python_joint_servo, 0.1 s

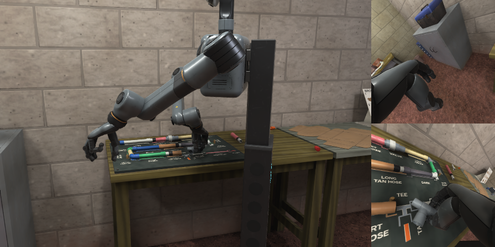R joints 60 29 -109 111 -114 96 28, 193 -124 53, 0 0 -100, -21 -98 0, 19, tips 16 27 123, 25 63 125, 6 63 124, -13 41 60. L joints -59 82 17 128 30 -31 58, 385 456 184, 0 1 -100, -99 -14 0, 56, tips 16 -11 123, 27 -83 124, 6 -83 124, -13 -40 67. Torso joints 783. Base. Camera -176 1362 543, 28 -93 -23, -96 -28 0
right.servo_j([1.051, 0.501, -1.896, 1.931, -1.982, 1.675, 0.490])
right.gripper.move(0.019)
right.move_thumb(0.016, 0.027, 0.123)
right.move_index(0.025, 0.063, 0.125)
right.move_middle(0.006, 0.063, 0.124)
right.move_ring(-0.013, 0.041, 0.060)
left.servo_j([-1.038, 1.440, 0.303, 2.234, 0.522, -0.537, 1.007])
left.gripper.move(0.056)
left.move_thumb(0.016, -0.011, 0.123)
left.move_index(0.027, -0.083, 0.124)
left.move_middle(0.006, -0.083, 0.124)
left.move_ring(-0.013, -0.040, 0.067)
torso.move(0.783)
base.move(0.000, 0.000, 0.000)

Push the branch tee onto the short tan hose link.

right.servo_j([1.120, 0.522, -1.912, 2.019, -1.991, 1.706, 0.437])
right.gripper.move(0.005)
right.move_thumb(0.021, 0.059, 0.111)
right.move_index(0.024, 0.046, 0.119)
right.move_middle(0.006, 0.050, 0.117)
right.move_ring(-0.013, 0.042, 0.057)
left.move_middle(0.006, -0.084, 0.124)
